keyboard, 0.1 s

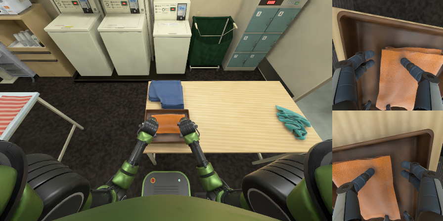R 118 812 329, 0 100 1, -8 1 -100, 58, tips 0 -38 146, 12 38 147, -12 37 147. L -91 812 331, 0 100 1, -7 -1 100, 58, tips 0 38 145, 12 -37 146, -12 -37 147. Base. Head 0 57. Camera 1656, 0 85 53, 100 0 0

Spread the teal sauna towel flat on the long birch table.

L> x1
